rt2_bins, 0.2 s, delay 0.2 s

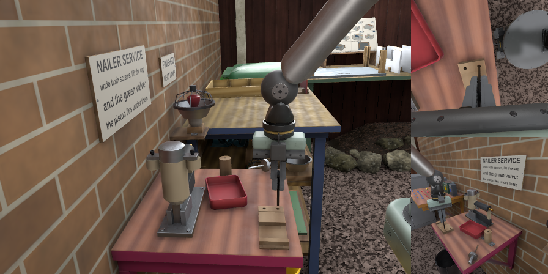R 377 -61 84, 0 0 -100, -100 9 0, 4. Camera 429 643 441, 15 -94 -32, -99 -13 -6

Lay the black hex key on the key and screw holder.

0 128 128 124 128 128 128 254
